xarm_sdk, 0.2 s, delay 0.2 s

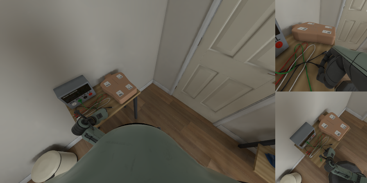R 417 303 19, 30 36 -88, 62 -78 -11, 0, tips 22 45 128, 25 67 130, 8 54 76, -13 52 67. Base. Camera 104 -2 749, 60 -2 -80, -3 -100 0
arm.set_servo_cartesian([417.4, 302.7, 18.8, -173.2, -27.2, 35.4])
arm.set_gripper_position(0)
arm.move_thumb(22.4, 44.8, 127.8)
arm.move_index(24.9, 67.4, 130.3)
arm.move_middle(8.4, 54.2, 75.8)
arm.move_ring(-13.4, 52.2, 67.1)
base.move(0.0, 0.0, 0.0)

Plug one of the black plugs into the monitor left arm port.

arm.set_servo_cartesian([408.2, 315.9, 6.6, -171.1, -28.8, 21.4])
arm.move_thumb(26.5, 66.8, 114.8)
arm.move_index(28.9, 46.4, 115.2)
arm.move_middle(8.4, 54.3, 75.9)
arm.move_ring(-13.4, 52.3, 67.1)
base.move(0.1, 0.0, 0.0)
